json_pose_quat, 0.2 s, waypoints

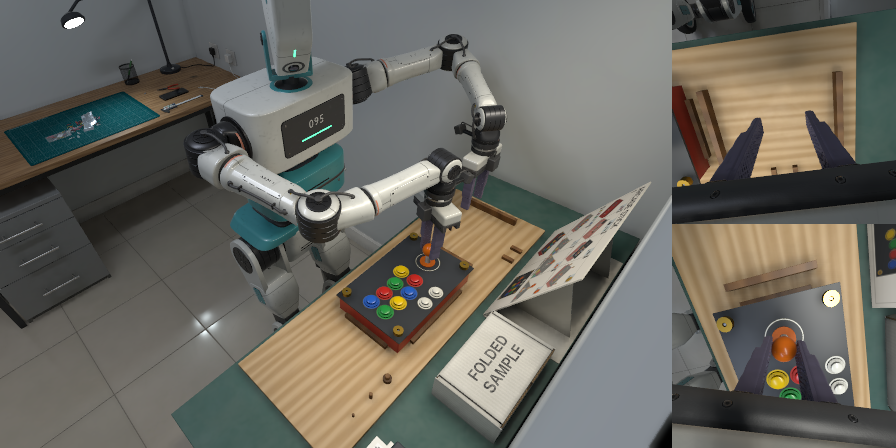R 448 91 917, 0 0 -100, 92 -39 0, 33. L 423 341 920, 0 0 -100, 1 100 0, 60. Base. Camera 813 -588 1681, -54 51 -67, 72 70 -4
{"right": {"position": [0.448, 0.091, 0.917], "rotation": [0.002, 0.834, 0.552, -0.001], "gripper": 0.033}, "left": {"position": [0.423, 0.341, 0.920], "rotation": [0.001, 0.003, 1.000, 0.000], "gripper": 0.060}, "base": [0.000, 0.000, 0.000]}

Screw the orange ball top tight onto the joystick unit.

{"right": {"position": [0.447, 0.090, 0.917], "rotation": [0.001, 0.941, 0.338, -0.001], "gripper": 0.029}, "left": {"position": [0.422, 0.341, 0.920], "rotation": [0.001, 0.005, 1.000, -0.001], "gripper": 0.061}}
